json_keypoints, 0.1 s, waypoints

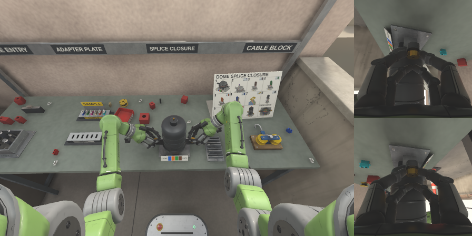R 508 -84 906, -15 65 -74, -98 -21 1, 22, tips 19 -20 146, 18 18 147, -18 7 147, -18 -7 147. L 507 112 905, 14 -65 -74, 98 22 -1, 24, tips 18 20 147, 18 -20 146, -18 -7 147, -18 6 147. Base. Head 0 52. Camera 109 0 1600, 61 0 -79, 0 -100 0
{"right": {"points": [525.9, -162.4, 994.8, 528.6, -79.6, 905.4, 487.3, -88.6, 905.8], "thumb": [18.7, -20.2, 146.4], "index": [18.4, 18.1, 146.9], "middle": [-18.4, 7.0, 146.8], "ring": [-18.4, -7.0, 146.9]}, "left": {"points": [489.4, 190.7, 994.1, 528.1, 117.1, 904.8, 485.3, 107.4, 905.1], "thumb": [18.0, 20.4, 146.8], "index": [18.4, -19.5, 146.4], "middle": [-18.4, -7.4, 147.2], "ring": [-18.4, 6.5, 147.4]}, "base": [0.0, 0.0, 0.000], "head": [-0.001, 0.909]}

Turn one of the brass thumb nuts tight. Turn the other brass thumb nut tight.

{"right": {"points": [524.6, -162.6, 994.7, 519.3, -81.9, 905.3, 496.9, -86.4, 905.5], "thumb": [18.8, -2.1, 139.3], "index": [18.4, -8.1, 135.0], "middle": [-18.4, -15.6, 133.2], "ring": [-18.4, 16.1, 133.3]}, "left": {"points": [490.0, 189.7, 995.0, 516.5, 114.3, 904.9, 497.0, 110.0, 905.0], "thumb": [18.4, -2.7, 137.1], "index": [18.4, 11.3, 132.1], "middle": [-18.4, 21.4, 129.3], "ring": [-18.4, -22.7, 128.4]}, "base": [0.2, 0.4, 0.001], "head": [0.013, 0.908]}
